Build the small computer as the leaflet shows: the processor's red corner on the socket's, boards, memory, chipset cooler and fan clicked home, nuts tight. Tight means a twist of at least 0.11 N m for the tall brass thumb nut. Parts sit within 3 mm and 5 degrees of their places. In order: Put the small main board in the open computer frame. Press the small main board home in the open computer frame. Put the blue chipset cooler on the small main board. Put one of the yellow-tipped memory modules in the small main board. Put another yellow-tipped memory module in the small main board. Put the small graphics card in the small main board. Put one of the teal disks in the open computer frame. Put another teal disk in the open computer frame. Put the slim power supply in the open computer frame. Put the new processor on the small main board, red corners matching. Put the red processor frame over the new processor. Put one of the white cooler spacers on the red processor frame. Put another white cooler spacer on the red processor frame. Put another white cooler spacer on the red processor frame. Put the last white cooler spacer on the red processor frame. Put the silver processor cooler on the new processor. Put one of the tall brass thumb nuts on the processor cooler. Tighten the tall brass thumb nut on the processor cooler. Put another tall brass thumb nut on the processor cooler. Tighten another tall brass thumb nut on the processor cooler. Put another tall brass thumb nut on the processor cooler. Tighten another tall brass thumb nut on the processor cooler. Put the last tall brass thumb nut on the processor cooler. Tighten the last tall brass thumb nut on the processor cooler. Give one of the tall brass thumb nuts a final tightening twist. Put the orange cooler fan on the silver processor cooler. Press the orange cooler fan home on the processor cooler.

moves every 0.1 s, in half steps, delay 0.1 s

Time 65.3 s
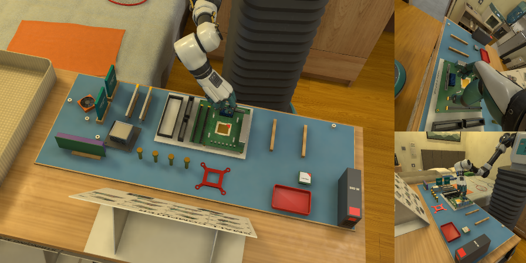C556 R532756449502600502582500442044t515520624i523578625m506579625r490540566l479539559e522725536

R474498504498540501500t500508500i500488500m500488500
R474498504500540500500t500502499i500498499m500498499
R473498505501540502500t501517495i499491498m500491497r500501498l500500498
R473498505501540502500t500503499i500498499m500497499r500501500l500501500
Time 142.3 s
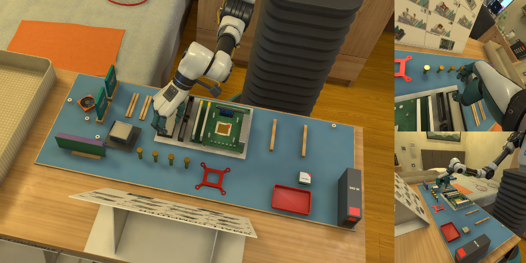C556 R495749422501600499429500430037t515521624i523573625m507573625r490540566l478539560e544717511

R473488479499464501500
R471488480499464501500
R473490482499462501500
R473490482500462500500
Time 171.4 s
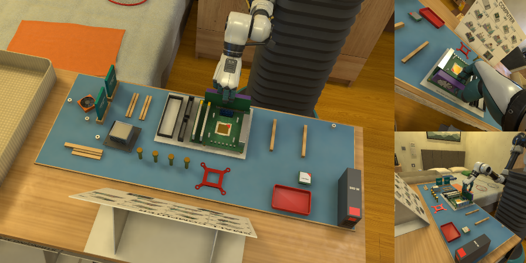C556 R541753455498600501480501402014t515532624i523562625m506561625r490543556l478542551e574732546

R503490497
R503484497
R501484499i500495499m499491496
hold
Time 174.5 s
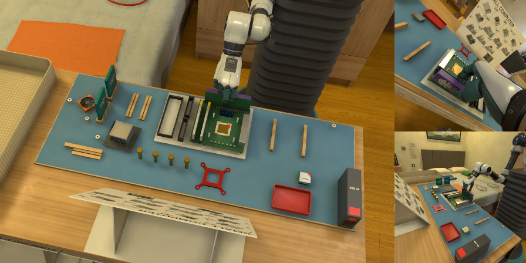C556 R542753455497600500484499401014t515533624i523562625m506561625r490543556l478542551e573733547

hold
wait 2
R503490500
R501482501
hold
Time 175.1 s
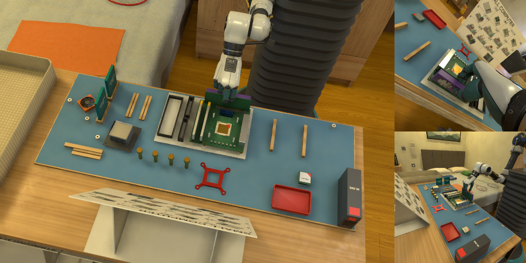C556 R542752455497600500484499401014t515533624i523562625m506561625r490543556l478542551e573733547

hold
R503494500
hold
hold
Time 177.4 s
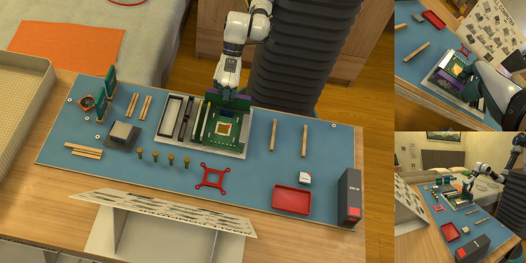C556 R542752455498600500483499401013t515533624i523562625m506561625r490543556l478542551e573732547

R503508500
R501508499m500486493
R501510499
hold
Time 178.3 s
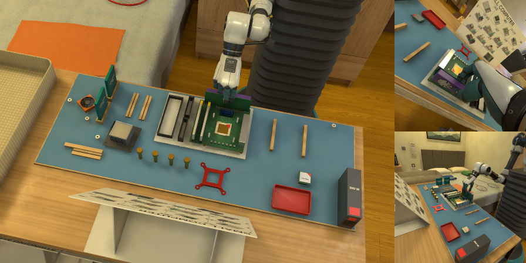C556 R542753455498600500483499401013t515533624i522561625m507561625r490543556l478542551e573733547

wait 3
R501502499
R501504499
R501506499
hold
hold
R503506497
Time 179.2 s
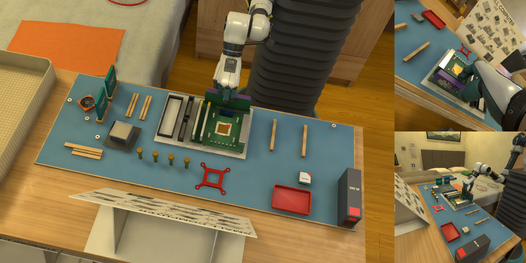C556 R542753455498600499483499401013t515533624i522561625m507560624r490543556l478542551e573733547

R503508497
R501510499
R501512499
R501514499
Rt502528488i499489496m499487494
hold
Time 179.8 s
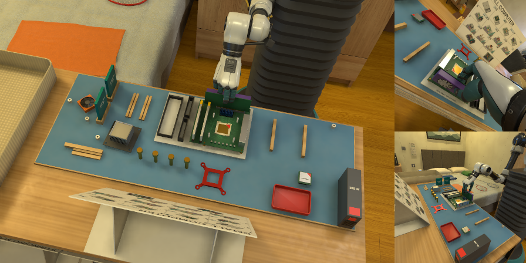C556 R542753455498600499483499401013t515533624i523561625m507560624r490543556l478542551e573733547

hold
R503506497t501517494i499494498m499492497
R503502497t500503500i500499500m500499500
R503500497t500498500i500502500m500502500
R501498499t500497500i500504500m500504500
R503484500t500493500i500508500m500507500r500499501l500499501
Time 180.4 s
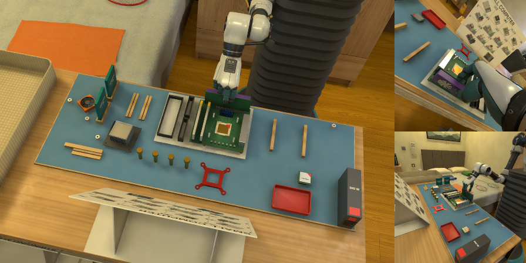C556 R542753455498600500483499401017t515530625i523562625m507562625r490543556l478542551e573733547

R503466500i500506500m500506500r500500503
R503458500r500499504l501498505
R503464500t500499500i501501501m500502501r500497504l501499504
R503474500r500498506l501499506
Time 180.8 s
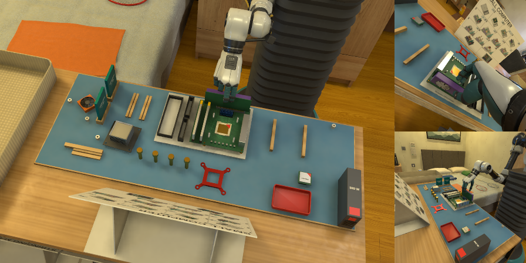C556 R542748454498600500483499401030t515524625i523569625m507568625r490542559l478540554e573732545

R501484501i501500500
R501490501l500499503
Rr500500502
Rl500500501
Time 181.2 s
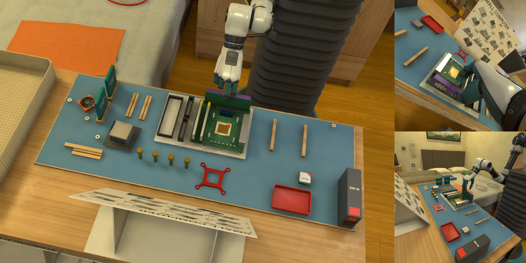C556 R542745455498600500483499401030t515524625i524569625m507569626r490540565l478539559e573732544

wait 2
R503498500
hold
R503500500
hold
R503498500
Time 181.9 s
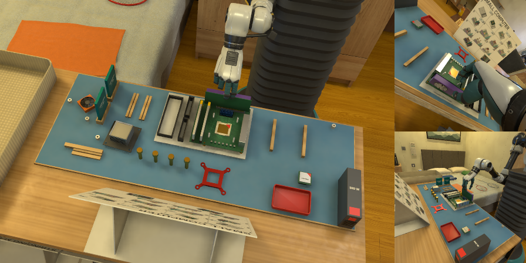C556 R542745454498600500483499401030t515524625i524569625m507569626r490540566l478539559e573732544

hold
hold
R473496506500516500500t501504499i500499500m500497499
R440496511500530500500t501512497i499495499m499494498r500500498l501500498
R420496516500538500500t501506499i500498500m500497499r499500500l501500500
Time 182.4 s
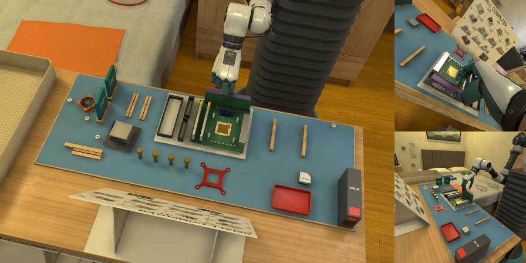C556 R536745455498600500473500404024t515528623i524568625m506566625r490540565l479539559e568732545

R418494517500540500500t501512497i499494499m500495498r500500498l500500498
R420494516500540500500t499494502i500501501m500503501r500500501l500500501
R423492516500540500500t499493502
R424494515500540500500
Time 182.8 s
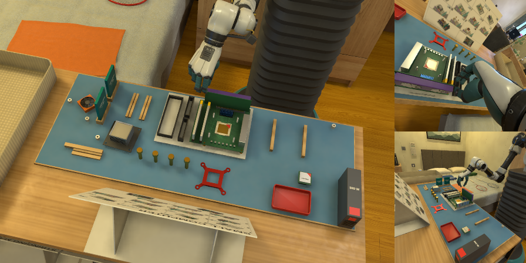C556 R519744458499600500447500415022t515530624i523566625m506566625r490540565l479539559e556730547

R423494516501540501500r500500501
R420494516500540503500
R420492516499540501500
R420494516500540500500
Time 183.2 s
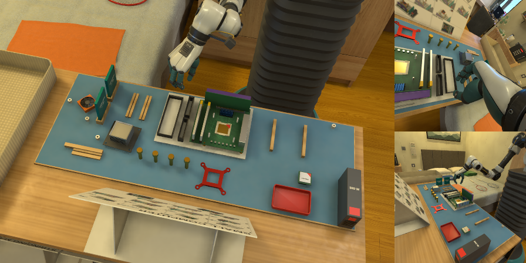C556 R502744461499600500425500433026t515527625i523567626m506568625r490540566l479539559e545726548

R420494516500540500500
R420494516500540500500
R423494516500540500500
R423492516501540501500
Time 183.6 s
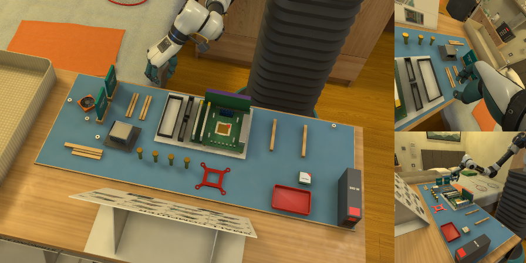C556 R485743464500600501410501457026t515527625i523567626m506568625r490540566l479539559e536721545

R421492517500540503500
R421492517500540503500
R423494516500538500500
R421494517500538500500
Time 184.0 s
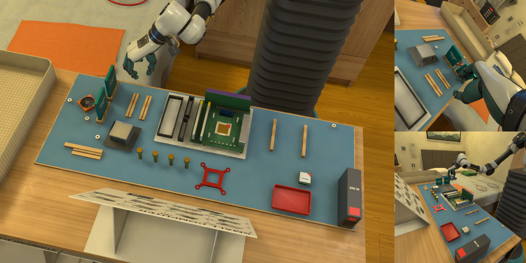C556 R469743467500600501401500484026t515527625i523567626m506568625r490540566l479539559e530715540

R421494517499540501500
R423492516499540501500
R427492515500538503500
R444492513501528501500
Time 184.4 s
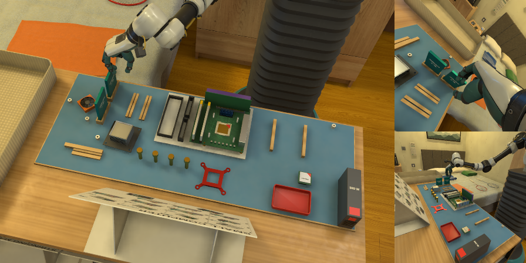C556 R452742470501600500401501512026t515527625i523567626m506568625r490540566l479539559e526707531

R466494510501518501500
R486494505
hold
R504496502499500501500
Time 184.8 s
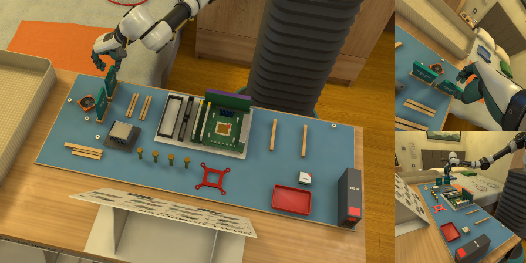C556 R447742471500600501402500520026t515527625i523567626m506568625r490540566l479539559e524703527

hold
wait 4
R503494503
hold
R503494503
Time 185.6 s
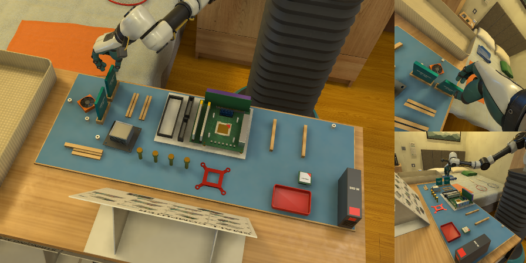C556 R447742471500600500402500520026t515527625i523567626m506568625r490540566l479539559e524703528

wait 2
R500514503
R498532504500500503500
R500534503
R501524501
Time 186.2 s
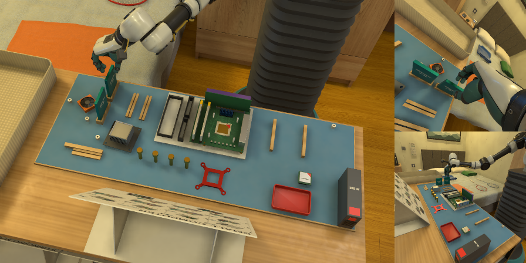C556 R446747471499600500402499520026t515527625i523567626m506568625r490540566l479539559e525704527

R503512500
R504506502
hold
hold
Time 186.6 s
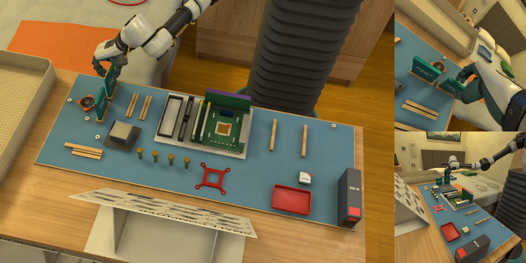C556 R446750471499600500402499520026t515527625i523567626m506568625r490540566l479539559e526704527

R503496503
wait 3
Rt500506500i500494500m500495500
hold
Rt500506500i500494500m500495500
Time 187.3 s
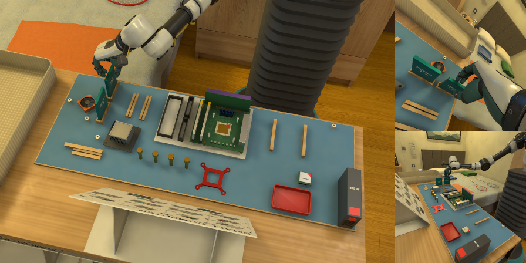C556 R446750471499600500402499520018t515531625i523562626m506564625r490540566l479539559e526704527

Rt500505500i500494500m500495500
Rt500505500i500494500m500495500
Rt500505500i500493500m500495500
Rt500503500m500495500
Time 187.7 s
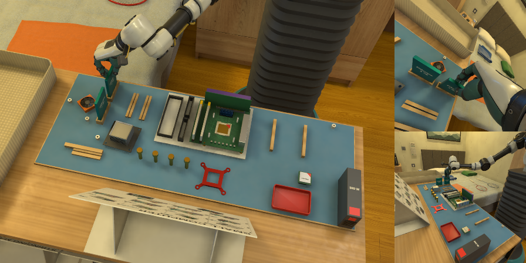C556 R446750471499600500402499520007t515535625i524557626m506558625r490540566l479539559e526704527

Rt500500499i500499499m500495500
Rm500495500
Rt501508498i499494498m500499499
Rt501514497i499492498m500499498r500500498l500500498
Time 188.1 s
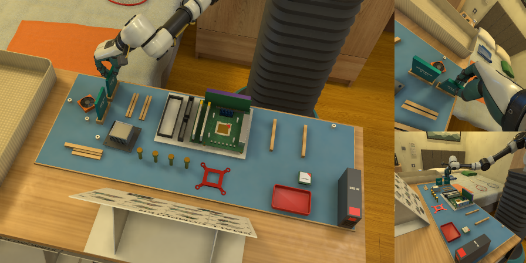C556 R446750471499600500402499520006t515534625i524555626m506555626r490540566l479539559e526704527

Rt501517495i499491498m500497497r500500497l501500497
R504492502t501515495i498491497m500495497r500500497
R504484502r500500497l501501497
R501474501r500500497
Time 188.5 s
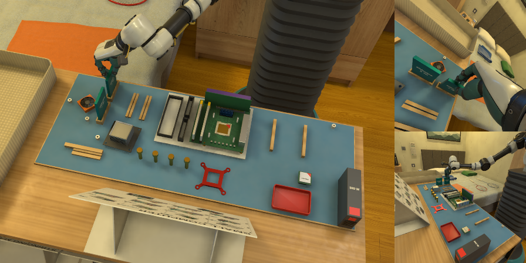C556 R446749471499600500402499520004t515536625i525555626m507556625r490540563l479539556e526704527

R501466501t501514496r500500497l500500498
R503468503r500500497l500500498
hold
Rm499495498r500501497l500501498
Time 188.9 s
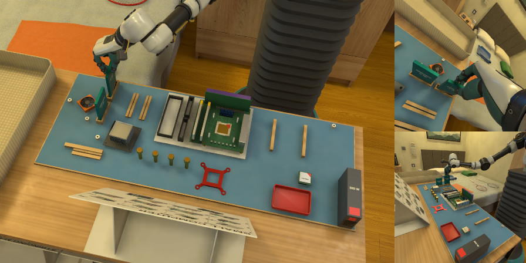C556 R446744471499600500402499520004t514536625i524554626m507556625r490540559l479540553e525704528

hold
hold
R520486495500502500500t503514496r500501499l500501499
R540478491
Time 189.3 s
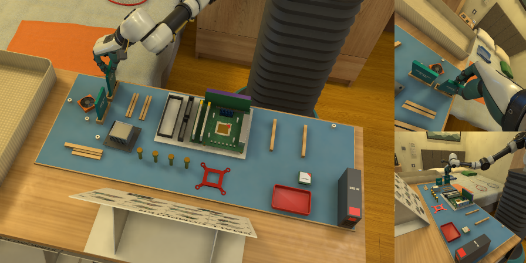C556 R447744471499600500402499521004t514536625i524554626m506557625r490541557l478541552e525704528

R566474483500502500500
R585478480499504499500i498491497r499501499
R599482475499504499500
R606486474499504499500
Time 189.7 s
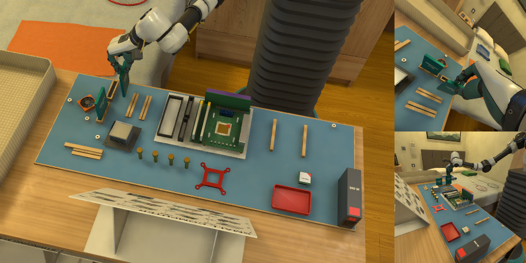C556 R463740467499600499403499523004t515536625i525554626m506557625r490542556l478542551e532710528

R609488471499504499500
R609488471499506499500
R608490470500506497500
R608494470499506499500
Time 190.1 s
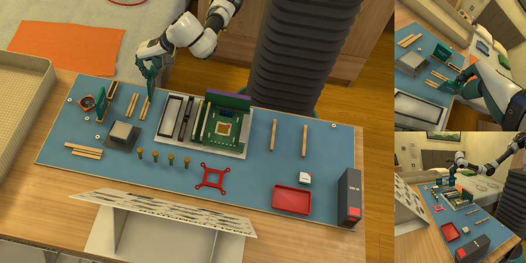C556 R485738461500600499404500526004t515536625i525554626m506557625r490542556l478542551e545715523

R609496471499504499500
R603500474499504499500
R586502479
R564504485500504500500
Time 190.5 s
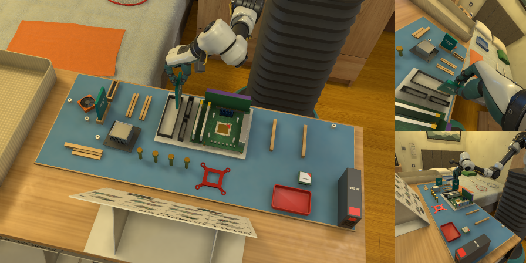C556 R505739455500600497404501529004t515536625i525554626m506557625r490542556l478542551e560717519

R539506492
R519506497
hold
Rt504514495i497491496r500501499
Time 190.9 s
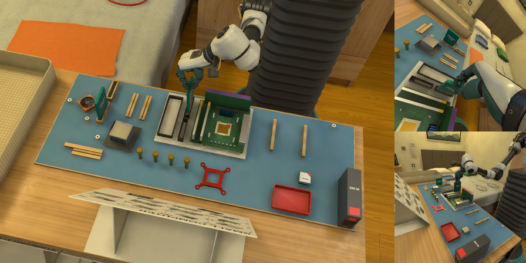C556 R510740454500600498405501531004t515536625i525554626m506557625r490542556l478542551e564718518

hold
R503496500
hold
hold
hold
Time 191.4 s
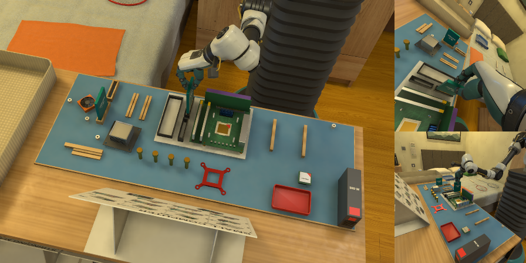C556 R510740454500600498405501530004t515536625i524554626m506556625r490543556l478542551e564718518

R503498503
R504500504500500503500
R504504504501500504500
R504504504
R503506503
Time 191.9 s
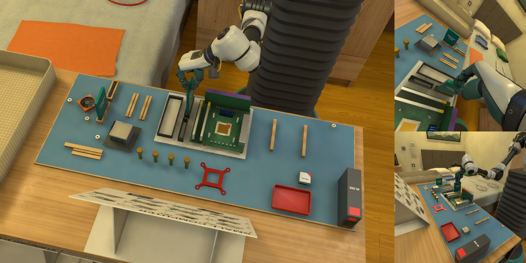C556 R510741454499600498405499530004t515536625i524554626m506556625r490543556l478542551e564718518

R501506501
R501506501
R503506500
R504506502
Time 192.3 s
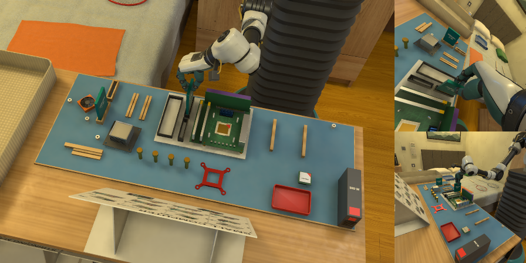C556 R510743455499600498405499530004t515536625i524554626m506556625r490543556l478542551e564719519

R504506502
R503506503
R501506501
R501506501
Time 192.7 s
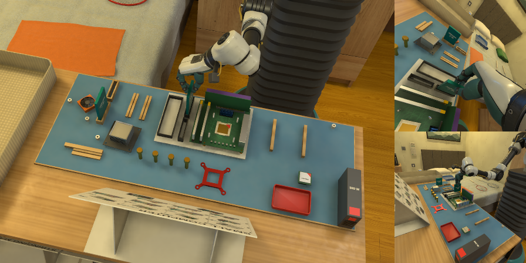C556 R510746455499600498405499530004t515536625i524554626m506556625r490543556l478542551e565719520

R501506501
R503506503
R504506502
R504504502i498490497m500496499
